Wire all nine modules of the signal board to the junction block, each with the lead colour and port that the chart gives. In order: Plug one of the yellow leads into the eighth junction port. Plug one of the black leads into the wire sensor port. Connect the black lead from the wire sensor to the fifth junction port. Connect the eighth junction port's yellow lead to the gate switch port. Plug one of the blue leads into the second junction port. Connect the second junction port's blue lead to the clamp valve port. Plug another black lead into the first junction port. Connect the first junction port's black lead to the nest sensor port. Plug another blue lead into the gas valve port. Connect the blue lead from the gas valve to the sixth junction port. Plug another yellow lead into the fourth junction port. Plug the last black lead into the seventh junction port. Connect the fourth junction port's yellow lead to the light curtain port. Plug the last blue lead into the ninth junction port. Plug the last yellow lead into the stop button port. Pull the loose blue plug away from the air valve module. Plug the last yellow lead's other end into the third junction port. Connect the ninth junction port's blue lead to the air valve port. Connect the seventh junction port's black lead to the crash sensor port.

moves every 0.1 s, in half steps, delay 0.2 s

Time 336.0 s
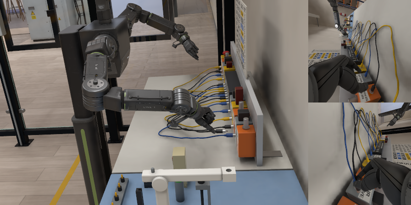C522 R538654552563576481514513598000t512529605i514544606m506538553r492536547l482535543e437604544 L549642764563577490512503599019t513482605i513438606m505464562r492466556l482468550e461574798

R514540464t501516495i501483493m500501499
R513532486t500516494
R507520495t502513496i501486495
Rt502509498i501491497
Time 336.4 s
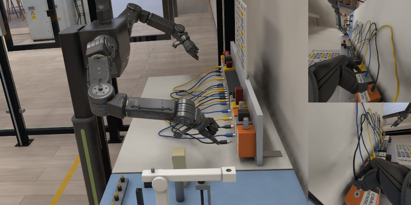C522 R540660541563575480511516598000t511530605i515544606m506538553r492536547l482535543e442610546 L549642763563577490512503599019t513482605i513438606m505464562r492466556l482468550e461574798

Rm500499501
Rm500499502r500499501l500499501
hold
Rm500500502
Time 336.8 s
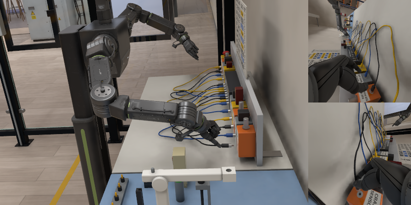C522 R541662541563575480512517598000t512529605i515544606m506538553r492536547l482535543e443612547 L549642764563577490512503599019t513482605i513438606m505464562r492466556l482468550e461574798

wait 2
R506496497
R515492492
R521492493
R522494495
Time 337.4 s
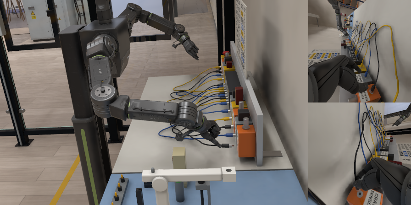C522 R541662540563575480512517598000t512529605i515544606m506537555r492535548l482534544e444612547 L549642764563577490512503599019t513482605i513438606m505464562r492466556l482468550e461574798

R514496498
hold
Rt501510497r500500501l501500501
R502500500500500500500t501512496i501489496m500500499l501500500
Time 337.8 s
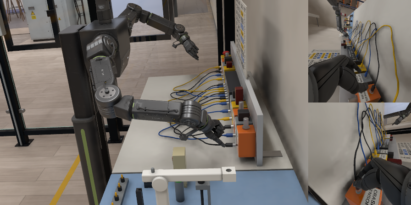C522 R544661540562575480511517598000t512529605i515544606m506537555r492535548l482534544e447613548 L549642764563577490512503599019t513482605i513438606m505464562r492466556l482468550e461574798

Rt501513496i501487495r500501499
Rt501514495i501486494m500500498l500501499
Rt502516495i502485494
R502500500500508500500t502517494i502483493l500501499
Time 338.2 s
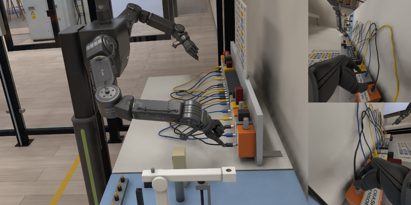C522 R545661540562576480511517598000t512529605i514543606m506537555r492535549l482534544e448613549 L548642764564577490512503599019t513482605i513438606m505464562r492466556l482468550e461574798

R502502504500524500500t500512496i498487495r500500499
R507504505500538500500t501514495i501486494
R509506509500546500500t502516495i502485494
R511504509500548498500t501514495i500486494m500501499
